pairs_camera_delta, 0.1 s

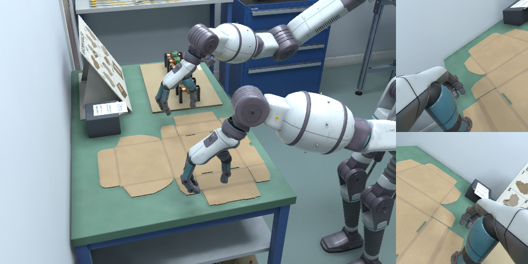R -65 -93 1448, 11 81 57, -96 23 -15, 72, tips 21 11 154, 33 104 155, 9 104 154. L 31 134 1092, 11 82 56, 96 -23 15, 60, tips 22 -18 153, 34 -98 155, 9 -98 154. Base. Camera 1656, 0 -84 -55

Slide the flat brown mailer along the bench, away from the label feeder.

R: position x=+1 y=+30 z=+20 rotation rx=-0.2 ry=-0.1 rz=+0.2 grip=+1 thumb thumb_x=+0 thumb_y=-1 thumb_z=+0 index index_x=+0 index_y=+0 index_z=+0 middle middle_x=+0 middle_y=+0 middle_z=+0 | L: position x=+1 y=+30 z=+20 rotation rx=-0.1 ry=-0.2 rz=+0.3 grip=+1 thumb thumb_x=+0 thumb_y=+1 thumb_z=+0 index index_x=+0 index_y=+0 index_z=+0 middle middle_x=+0 middle_y=+1 middle_z=+0 | base forward=+0 left=+0 turn_left=+0.0
